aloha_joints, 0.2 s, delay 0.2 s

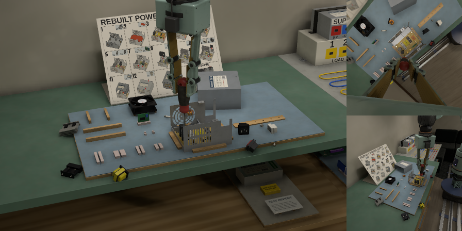R joints -41 49 61 0 69 117, 767 646 210, 1 1 -100, -97 -24 -1, 30. Torso joints 67. Base. Camera -223 1558 816, 67 -59 -46, -67 -74 -3
[-0.719, 0.855, 1.067, 0.001, 1.210, 2.043, 0.17, 0.067, 0.000, 0.000, 0.000]

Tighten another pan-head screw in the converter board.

[-0.726, 0.855, 1.065, -0.018, 1.214, 2.662, 0.12, 0.066, 0.000, 0.000, 0.000]
